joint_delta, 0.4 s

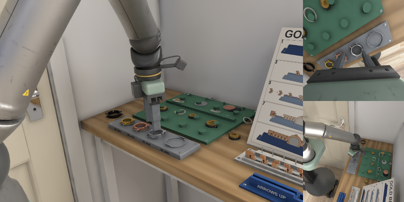R joints 39 32 58 115 -34 52 -117, 483 61 44, 0 0 -100, -43 -90 0, 53. Torso joints 486. Camera -36 -548 404, 61 71 -35, 73 -67 -9

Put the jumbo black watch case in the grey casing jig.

R375508472441520533643500
